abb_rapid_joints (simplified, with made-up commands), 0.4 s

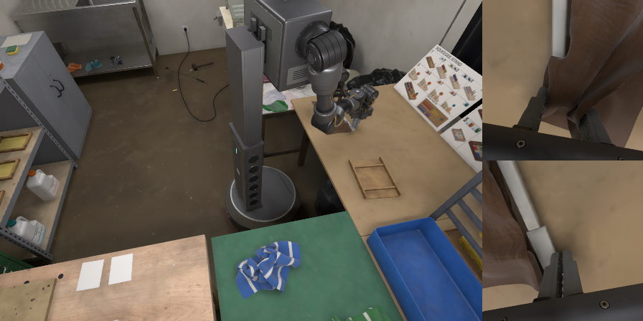R joints 12 -3 -19 82 15 -96 -73, 477 -144 858, 0 0 -100, 98 -21 0, 4. L joints 14 -7 -34 79 26 -90 -99, 471 48 860, 8 -2 -100, -95 29 -8, 40. Torso joints 945. Base. Camera -466 -911 1864, 21 60 -77, 93 -37 -4
T_ROB_R: MoveAbsJ [12.5,-3.2,-19.3,82.5,14.6,-95.6,-73.2], v10, fine, tool0;
T_ROB_R: g_MoveTo 3.7;
T_ROB_L: MoveAbsJ [13.8,-7.4,-33.6,78.8,26.3,-90.0,-99.1], v10, fine, tool0;
T_ROB_L: g_MoveTo 40.2;
Set_torso [945.2];
Set_base [0.0,0.0,0.0];

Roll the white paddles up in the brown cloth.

T_ROB_R: MoveAbsJ [12.5,-3.2,-19.3,82.3,14.6,-95.4,-73.1], v10, fine, tool0;
T_ROB_R: g_MoveTo 6.8;
T_ROB_L: MoveAbsJ [13.9,-7.5,-33.6,78.7,26.3,-89.9,-99.1], v10, fine, tool0;
Set_base [0.2,0.0,0.0];
